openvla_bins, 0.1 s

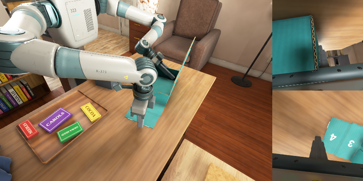R 18 140 585, -2 76 65, 26 -63 73, 0. L 225 -88 860, 73 67 10, 43 -58 69, 10. Base. Camera 522, 2 -75 -66

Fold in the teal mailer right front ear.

128 128 128 128 128 128 0 128 128 128 128 128 128 16 128 128 128
